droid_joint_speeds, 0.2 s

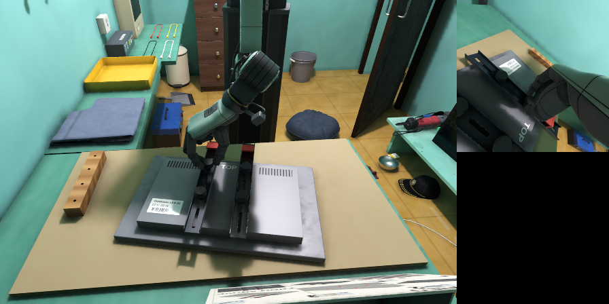R joints -11 14 103 -40 -110 69, 575 -29 108, -1 0 -100, 25 -97 0, 20, tips 19 36 149, 31 76 150, 8 75 149, -13 52 67. Torso joints 684. Base. Camera 1128 142 595, -76 -16 -62, -20 98 -1

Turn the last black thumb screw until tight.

[0.15, -0.40, 0.55, 0.43, 0.74, -1.18, 0.81, 0.000, -0.006, 0.001, 0.001, 0.009, 0.003, 0.000, 0.000, 0.000, 0.000, 0.000, 0.000, 0.000, 0.000, 0.000, 0.00]
